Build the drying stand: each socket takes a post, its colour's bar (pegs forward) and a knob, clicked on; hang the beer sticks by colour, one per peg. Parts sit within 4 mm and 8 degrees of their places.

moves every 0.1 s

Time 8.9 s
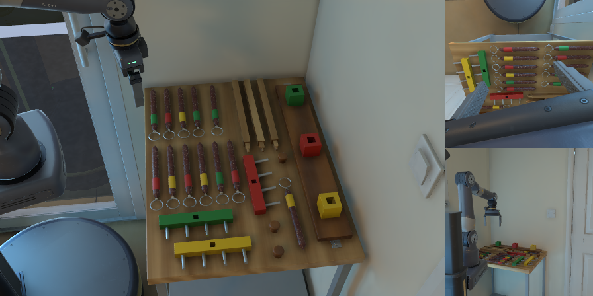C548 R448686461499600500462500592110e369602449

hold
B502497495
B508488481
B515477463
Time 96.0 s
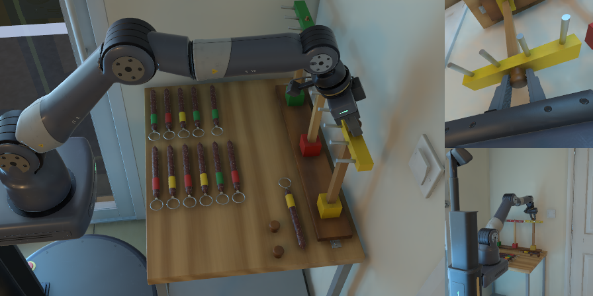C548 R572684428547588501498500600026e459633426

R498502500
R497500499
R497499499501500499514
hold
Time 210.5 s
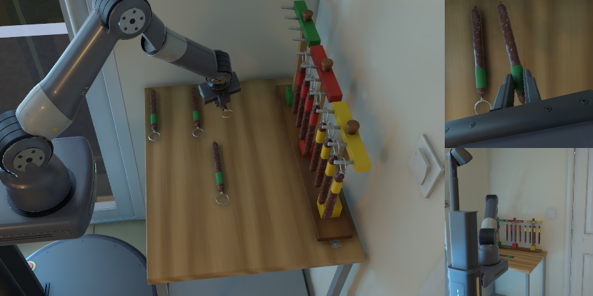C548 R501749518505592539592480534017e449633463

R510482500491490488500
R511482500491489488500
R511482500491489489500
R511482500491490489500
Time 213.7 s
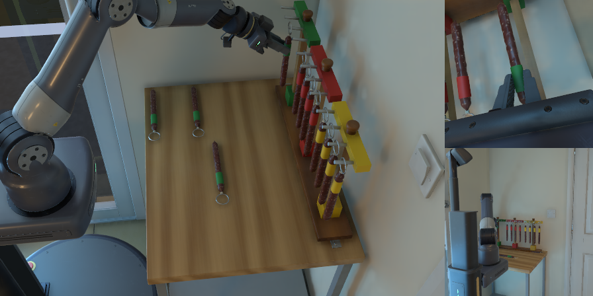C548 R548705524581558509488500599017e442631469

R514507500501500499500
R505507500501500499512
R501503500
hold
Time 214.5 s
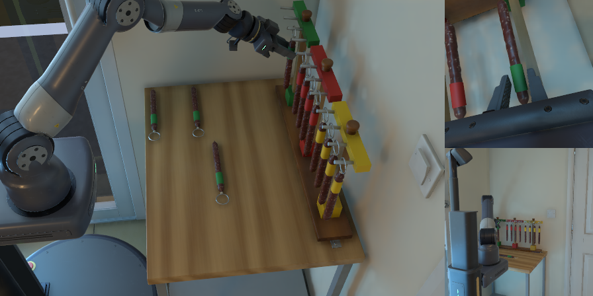C548 R550708525581557510488500599029e445635470

hold
hold
R497498498
R495498497500500500486
hold
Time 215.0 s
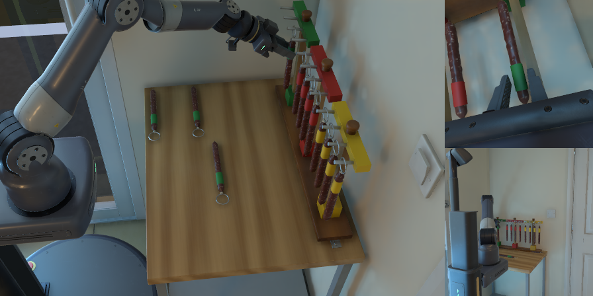C548 R550708524581557510488500599027e445634470

hold
hold
hold
R499497499
R499496499
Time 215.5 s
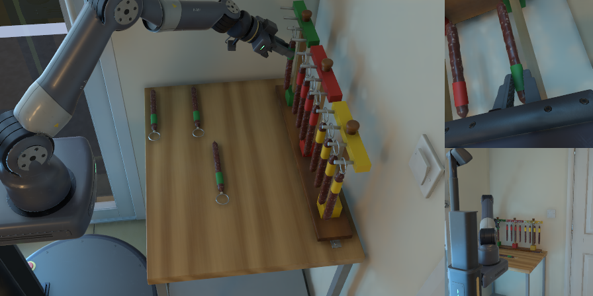C548 R549708524581557510488500599017e444634470

R501497499
R503499499
R502501499
R500502499500500500512
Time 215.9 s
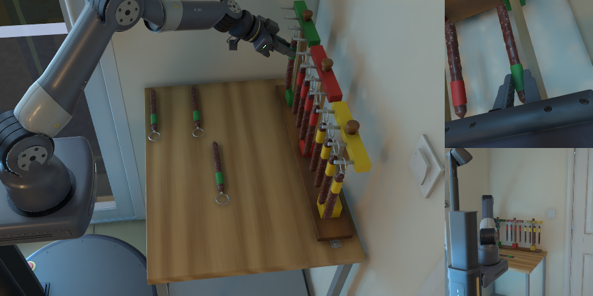C548 R550708524581557510488500599017e445635470

hold
hold
hold
hold
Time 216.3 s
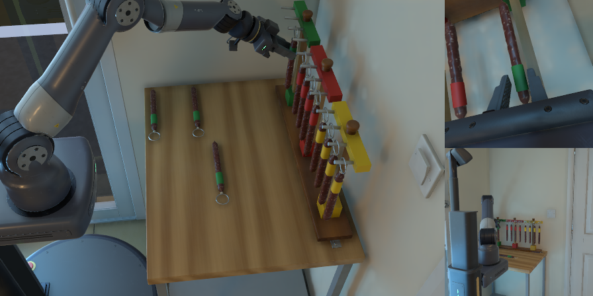C548 R550708524581557510488500599029e445635470

hold
hold
R487494497502502502500
R476490495504504505500
R473494495506507508500
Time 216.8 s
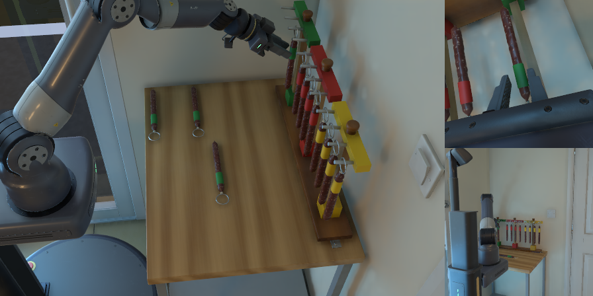C548 R545706524580560509491497600029e442631469

R474504495508510511500
R476510495509511512500
R478511494509511512500
R478513494509510512500
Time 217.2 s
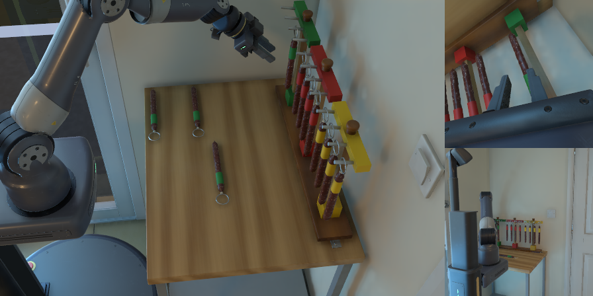C548 R535710522570571506509484598029e439628468

R478514495509510512500
R479513496509511512500
R479514496510511512500
R479514495510510512500
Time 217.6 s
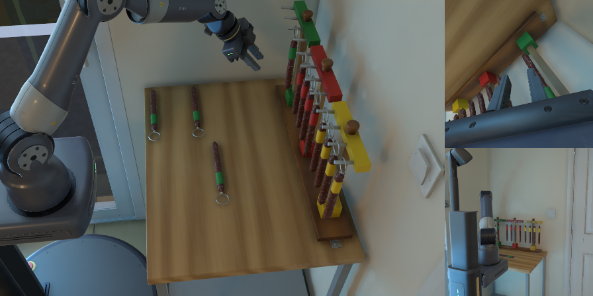C548 R526716520557582506528473592029e437626467

R479514495509510512500
R478514495509511512500
R479514496509511512500
R479514496509510512500
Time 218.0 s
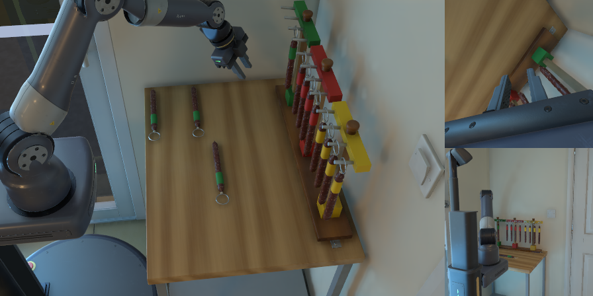C548 R517723519543590510548468582029e437625465

R479513496509510512500
R479513496509511512500
R479513497510511512500
R479514497510510512500
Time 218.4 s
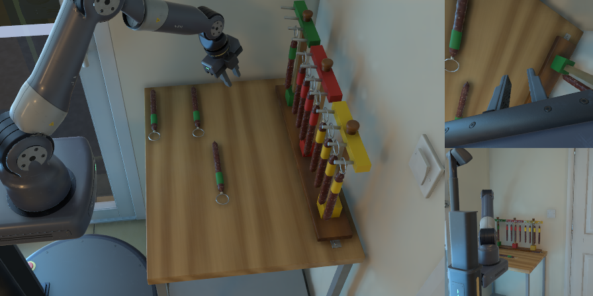C548 R507729518528594518566467568029e438624463

R480513496509510512500
R479513497509510512500
R479513497509510511500
R479513497509511512500
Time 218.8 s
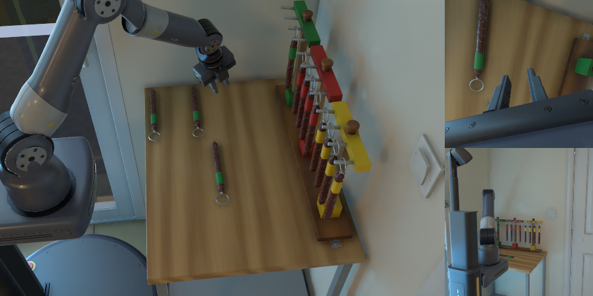C548 R499735517515595528581472552029e439624462

R480513497509511512500
R480513497509510512500
R480513497510510512500
R481513497510510512500
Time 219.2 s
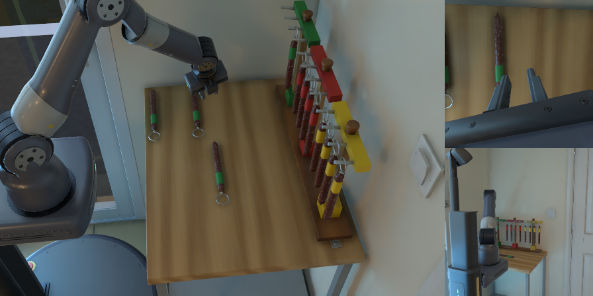C548 R490741516504592539592482534029e441625460

R481513498509510512500
R482513498509511511500
R484515498509510511500
R489517499508508510500
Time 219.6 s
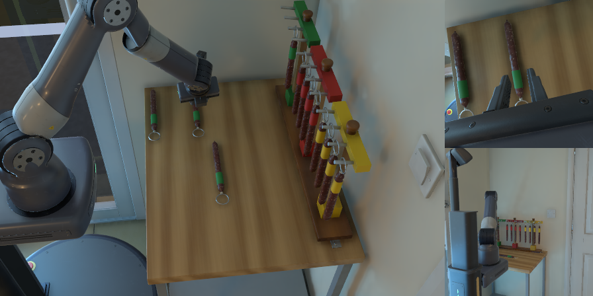C548 R482748516496585552598495517029e445628459

R494517499506506507500
R497510499503504504500
R498503499
hold
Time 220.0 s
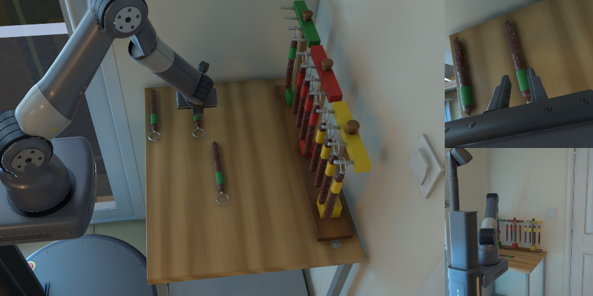C548 R481753516493582557599501511029e448631460

hold
R499509500500499499500
R499519500
R500521500501499500500
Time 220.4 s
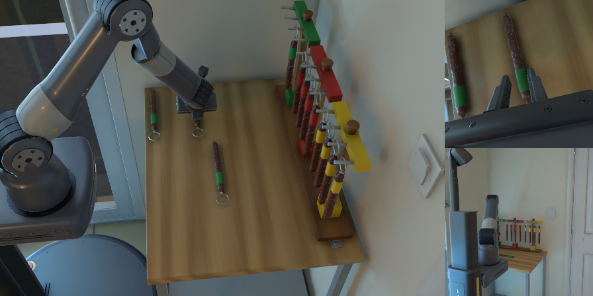C548 R481758516493582557599500512029e450634462

R500518499
R500513499
R499509499
hold
